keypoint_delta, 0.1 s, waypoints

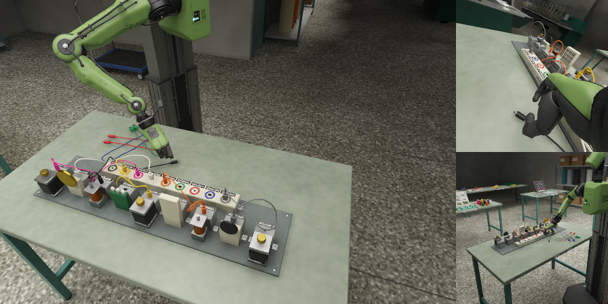R -240 737 834, 21 97 14, 47 2 -88, 17, tips 17 23 106, 17 66 107, 6 44 74, -10 40 66. Base. Camera 796, -1 66 75, 100 1 0

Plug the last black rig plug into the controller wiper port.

R479511495524492512512496516t500503500i500501500m500499500r500501500 B500500500
